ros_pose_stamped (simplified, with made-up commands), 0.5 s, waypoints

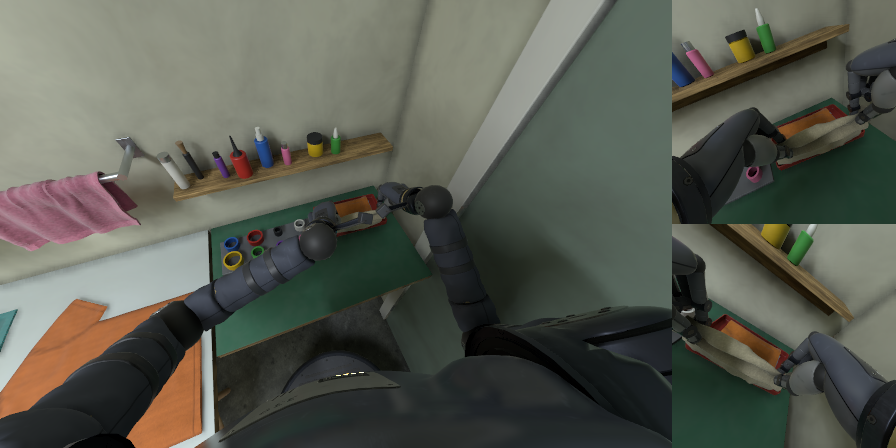R 518 -249 130, 18 8 -98, 98 7 19, 0, tips 15 38 125, 17 51 126, 7 45 63, -10 43 56, -22 42 51. L 498 -113 127, 21 -36 -91, -98 -7 -20, 0, tips 15 -43 126, 16 -57 127, 6 -46 63, -11 -43 56, -22 -42 51. Base. Camera 122 -17 652, 58 -14 -81, -23 -97 0
right_pose: {position: {x: 0.5176, y: -0.2488, z: 0.1299}, orientation: {x: 0.675, y: 0.730, z: 0.093, w: 0.039}}
right_gripper: {position: 0.0000}
right_thumb: {thumb_x: 0.0148, thumb_y: 0.0382, thumb_z: 0.1254}
right_index: {index_x: 0.0166, index_y: 0.0511, index_z: 0.1255}
right_middle: {middle_x: 0.0067, middle_y: 0.0448, middle_z: 0.0629}
right_ring: {ring_x: -0.0100, ring_y: 0.0429, ring_z: 0.0559}
right_little: {little_x: -0.0219, little_y: 0.0420, little_z: 0.0507}
left_pose: {position: {x: 0.4976, y: -0.1129, z: 0.1271}, orientation: {x: 0.702, y: -0.680, z: 0.203, w: 0.057}}
left_gripper: {position: 0.0000}
left_thumb: {thumb_x: 0.0147, thumb_y: -0.0429, thumb_z: 0.1256}
left_index: {index_x: 0.0157, index_y: -0.0570, index_z: 0.1267}
left_middle: {middle_x: 0.0062, middle_y: -0.0455, middle_z: 0.0628}
left_ring: {ring_x: -0.0105, ring_y: -0.0425, ring_z: 0.0559}
left_little: {little_x: -0.0220, little_y: -0.0418, little_z: 0.0512}
base: {forward: 0.0000, left: 0.0000, turn_left: 0.000}

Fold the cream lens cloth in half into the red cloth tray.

right_pose: {position: {x: 0.4917, y: -0.2488, z: 0.1307}, orientation: {x: 0.676, y: 0.731, z: 0.092, w: 0.038}}
right_gripper: {position: 0.0002}
right_thumb: {thumb_x: 0.0177, thumb_y: 0.0644, thumb_z: 0.1145}
right_index: {index_x: 0.0215, index_y: 0.0278, index_z: 0.1147}
right_middle: {middle_x: 0.0067, middle_y: 0.0445, middle_z: 0.0635}
right_ring: {ring_x: -0.0099, ring_y: 0.0425, ring_z: 0.0559}
right_little: {little_x: -0.0213, little_y: 0.0413, little_z: 0.0512}
left_pose: {position: {x: 0.4718, y: -0.1129, z: 0.1283}, orientation: {x: 0.703, y: -0.680, z: 0.198, w: 0.063}}
left_thumb: {thumb_x: 0.0180, thumb_y: -0.0705, thumb_z: 0.1140}
left_index: {index_x: 0.0213, index_y: -0.0303, index_z: 0.1148}
left_middle: {middle_x: 0.0062, middle_y: -0.0454, middle_z: 0.0624}
left_ring: {ring_x: -0.0107, ring_y: -0.0428, ring_z: 0.0555}
left_little: {little_x: -0.0216, little_y: -0.0415, little_z: 0.0516}
base: {forward: 0.0000, left: 0.0000, turn_left: -0.001}
